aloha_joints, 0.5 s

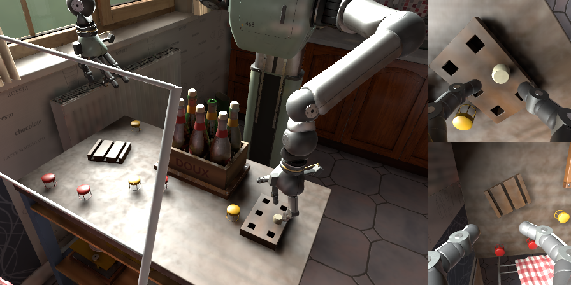R joints 127 51 -133 89 -76 24 32, 554 -401 269, 0 5 -100, -1 100 5, 45, tips 0 -32 145, 23 103 129, 0 31 146, -23 102 129. L joints 98 34 -125 79 -60 14 1, 593 275 78, -3 -3 -100, 71 70 -4, 41, tips 0 31 145, 23 -103 129, 0 -28 146, -23 -102 129. Torso joints 732. Base. Camera 1217 378 702, -73 -37 -57, -48 87 5
[1.702, 0.591, -2.186, 1.380, -1.052, 0.244, 0.021, 0.33, 0.000, 0.031, 0.145, 0.023, -0.103, 0.129, 0.000, -0.028, 0.146, -0.023, -0.102, 0.129, 2.209, 0.889, -2.318, 1.559, -1.323, 0.427, 0.566, 0.36, 0.000, -0.032, 0.145, 0.023, 0.103, 0.129, 0.000, 0.031, 0.146, -0.023, 0.102, 0.129, 0.732, 0.000, 0.000, 0.000]

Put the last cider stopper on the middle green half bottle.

[1.680, 0.579, -2.189, 1.360, -1.037, 0.231, 0.018, 0.32, 0.000, 0.029, 0.145, 0.023, -0.104, 0.129, 0.000, -0.028, 0.146, -0.023, -0.102, 0.129, 2.209, 0.888, -2.318, 1.558, -1.323, 0.428, 0.565, 0.36, 0.000, -0.033, 0.145, 0.023, 0.103, 0.128, 0.000, 0.031, 0.146, -0.023, 0.102, 0.129, 0.732, 0.000, 0.000, 0.000]
